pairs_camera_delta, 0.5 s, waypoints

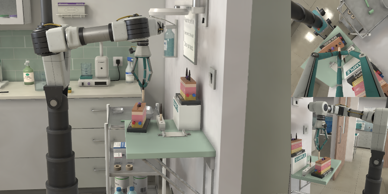R -12 -61 1984, 1 97 23, 95 -8 31, 5, tips 0 -8 199, 9 5 199, -7 4 199. Base. Camera 611, 0 -97 -23

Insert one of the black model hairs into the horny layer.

position x=-6 y=+0 z=+0 rotation rx=+0.5 ry=+0.0 rz=-0.1 grip=-5 thumb thumb_x=+0 thumb_y=+9 thumb_z=-3 index index_x=-13 index_y=-7 index_z=-5 middle middle_x=+13 middle_y=-6 middle_z=-6 | base forward=+0 left=+0 turn_left=+0.0
